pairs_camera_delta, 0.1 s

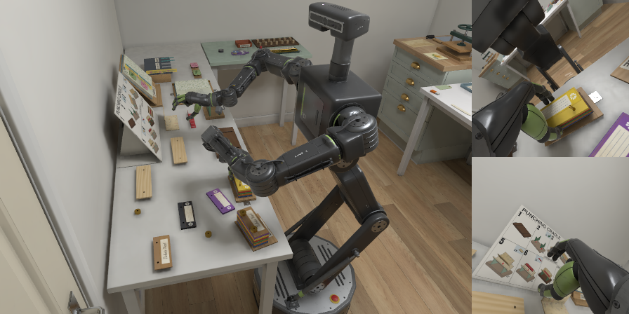R -238 -195 1524, -67 56 48, -73 -58 -35, 60, tips 15 9 124, 23 84 125, 6 84 125, -10 40 66, -22 39 59. L 23 76 1360, 1 79 61, -98 14 -17, 55, tips 15 -10 124, 24 -80 125, 6 -80 125, -10 -41 59, -21 -41 53. Base. Camera 927, 1 -80 -60

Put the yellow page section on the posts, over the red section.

R: position x=+0 y=+0 z=+0 grip=-1 thumb thumb_x=+0 thumb_y=+1 thumb_z=+0 index index_x=+0 index_y=+0 index_z=+0 middle middle_x=+0 middle_y=+0 middle_z=+0 ring ring_x=+0 ring_y=+0 ring_z=+0 little little_x=+1 little_y=+0 little_z=+0 | L: position x=+0 y=+0 z=+0 grip=+6 thumb thumb_x=+0 thumb_y=+2 thumb_z=+0 index index_x=+0 index_y=-3 index_z=+0 middle middle_x=+0 middle_y=-3 middle_z=+0 ring ring_x=+0 ring_y=+0 ring_z=+1 little little_x=+0 little_y=+1 little_z=+1 | base forward=+0 left=+0 turn_left=+0.0
